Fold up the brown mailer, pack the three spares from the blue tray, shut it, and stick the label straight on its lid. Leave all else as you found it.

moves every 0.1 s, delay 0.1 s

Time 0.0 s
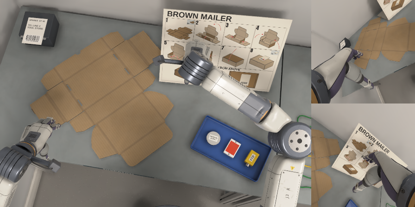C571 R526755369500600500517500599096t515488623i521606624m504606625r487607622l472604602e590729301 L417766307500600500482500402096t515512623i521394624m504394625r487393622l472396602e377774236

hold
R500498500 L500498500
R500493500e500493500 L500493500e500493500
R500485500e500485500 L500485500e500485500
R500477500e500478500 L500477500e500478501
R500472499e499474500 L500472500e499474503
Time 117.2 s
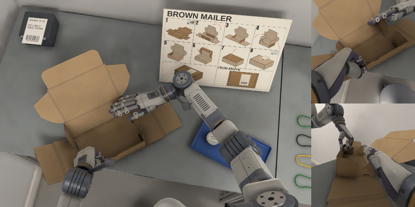C571 R482804334453574451416445497029t556604575i526644597m504653602r482645598l460624584e564759295 L452797297531595495538483409000t515461624i522449626m504449624r487450621l474452608e419765200

R506515487516500508500l499498502
R505516489516500508500l499498503e513509483
R504516490514500507500 Li497523488m501504499r501502499l499500500
R503514493508500504500l500497504
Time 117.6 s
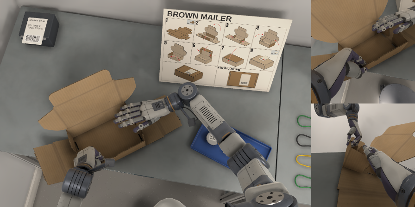C571 R483809330445577469423438483029t556604575i526644597m504653602r482645598l460625583e570763288 L452797297531595495538483409000t515461624i522449626m504449624r487450621l474452608e419765200

R501511495
R500510496l500496504
Rt504497502l500497503
hold
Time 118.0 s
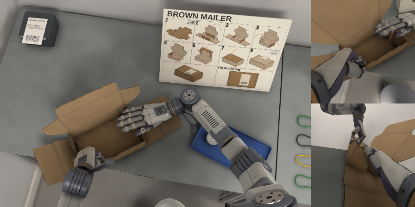C571 R483810329442577472425436481027t552606572i526644597m504653602r482645598l460623585e570764287 L452797297530595495538483409000t515461624i521449626m504448625r488449621l473452609e419765200

Rt506496503
Rt503497503l499497504
Rt503497504l499496504 Lt503470485i498521490m500504498r500502499l501501500
Rt503497504 Lt501485495i499510496m500502499r500501500
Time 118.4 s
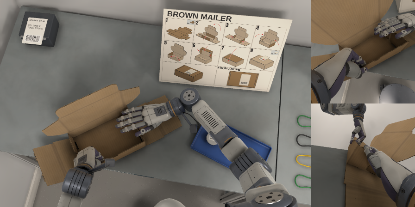C571 R483810329442577472425436480028t553605573i526644597m504653602r482645598l460624583e570764287 L452797297530595495538483409000t515461624i521449626m504448625r488449621l473452609e419765200

Rt504497504 Lt500501500i500499500m500499500r500499500l500499500
Rt506496503l499496504 Lt500502500i500497500m500497500r500497500l501500499
Rt505496503l499497503 Lt500504500i500493501m500495500r500496500l499495500
Rt505495504 Lt500512500i500486500m500491500r500486500l498483501
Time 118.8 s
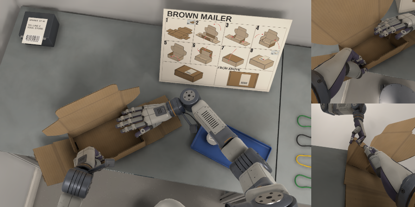C571 R483810329442577472425436480028t554605574i526644597m504653602r482645598l460622585e570764287 L452797297531595495538483409004t515464624i521445626m504445625r488446621l474451608e419765200

Lt500523500i500478499m500478501r500476500l498471501
Rt507495503 Lt500522500i500476499m500475501r500479501l499472501
Rl499498503 Ll500483500
Lr500491500l501491499
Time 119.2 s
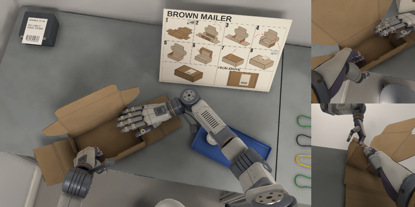C571 R483810329442577472425436481029t555604574i526644597m504653602r482645598l460622585e570764287 L452797297531595495538483409053t515487624i521419626m504420626r488423622l472419610e419765200

Rt507495503 Li500498500
Rt507495503
Rt508495503
Rt508495503
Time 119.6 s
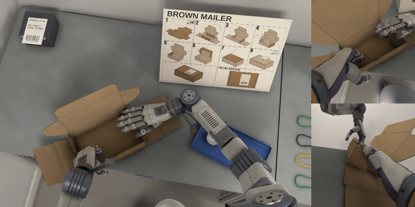C571 R483810329442577472425436481030t557603574i526644597m504653602r482645598l460623585e570764287 L452797297531595495538483409057t515490624i521417626m504418626r488417622l473415609e419765200

hold
Rt503496503l499496504 L500489501
Rt501497504 L499474501
Rt503497504 L496466498502506500500
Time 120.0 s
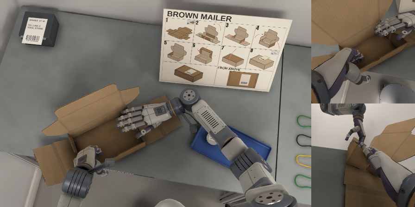C571 R483810329442577472425436481030t557603574i526644597m504653602r482645598l460622586e570764287 L452793297531595495538483409057t515490624i521417626m504418626r488417622l473415609e418765202

Rt499498504 L490468493504514499500
Rt501497503 L484476487507522497500
Rt503496503 L480482484509527496500
Rt502498503l500497503 L479487482511528497500
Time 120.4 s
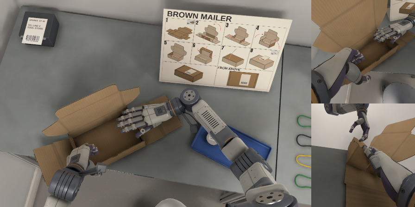C571 R483810329442577472425436480030t557603575i526644597m504653602r482645598l460622585e570764287 L447782292532595495513491401057t515490624i521417626m504418626r488417622l473415609e404756196

Rt498500503 L479487482512529497500
Rt501498502 L479488481514528498500
R501508498t504497502l499497504 L477488480517527499500
Rl499498503 L478490480519523501500e472437473
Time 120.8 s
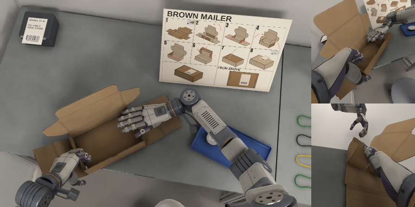C571 R483810329442577472425436480029t555604575i526644597m504653602r482645598l460623585e570764287 L439777285533595501474510404057t515490624i521417626m504418626r488417622l473415609e387733184

Rt504497503 L480491482519519502500e485450475
Rt506496502l499497503 L482493483520517503500e506479469
Rt505496502l499496504 L480493482522516503500e531512460
Rt505496503 L477495480523515503500e547532458
